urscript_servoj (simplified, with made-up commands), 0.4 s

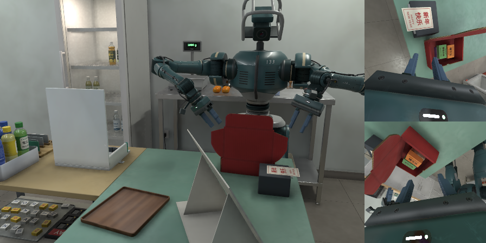R joints 101 59 -111 110 127 -54 72, 413 -147 185, -7 63 -77, -64 -62 -45, 62. L joints 75 60 -70 112 87 -74 33, 475 196 208, 26 -35 -90, -34 -90 26, 36. Torso joints 411. Base. Camera 1738 147 559, -91 -31 -26, -32 95 -1
right: servoj([1.7622, 1.0375, -1.9427, 1.9175, 2.2117, -0.9363, 1.2590])
right: rq_move(111)
left: servoj([1.3033, 1.0409, -1.2135, 1.9603, 1.5144, -1.2839, 0.5760])
left: rq_move(172)
set_torso([0.411])
set_base([0.000, 0.000, 0.0000])

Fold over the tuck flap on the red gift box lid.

right: servoj([1.4725, 0.9990, -1.7515, 1.6664, 2.6306, -0.9391, 1.1629])
right: rq_move(130)
left: servoj([1.3070, 0.9856, -1.2010, 1.7898, 1.6677, -1.2851, -0.0946])
set_torso([0.412])
set_base([0.000, 0.000, 0.0002])
